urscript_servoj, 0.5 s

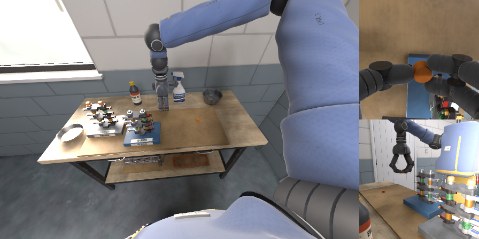R joints 119 27 -116 112 -69 19 3, 699 -83 195, 0 0 -100, -99 17 0, 12, tips 0 -17 157, 15 18 160, -15 18 160. Torso joints 699. Base. Head -15 45. Camera 135 -26 656, 67 -18 -72, -26 -97 0
servoj([2.0752, 0.4757, -2.0171, 1.9631, -1.2125, 0.3258, 0.0451])
rq_move(234)
set_thumb([0.000, -0.017, 0.157])
set_index([0.015, 0.018, 0.160])
set_middle([-0.015, 0.018, 0.160])
set_torso([0.699])
set_base([0.000, 0.000, 0.0000])
set_head([-0.2638, 0.7921])

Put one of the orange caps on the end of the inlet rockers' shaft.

servoj([2.1093, 0.3025, -1.9173, 1.8864, -1.2396, 0.4272, 0.1641])
rq_move(255)
set_thumb([0.000, -0.008, 0.153])
set_index([0.015, 0.008, 0.155])
set_middle([-0.015, 0.009, 0.154])
set_base([0.000, 0.000, 0.0001])
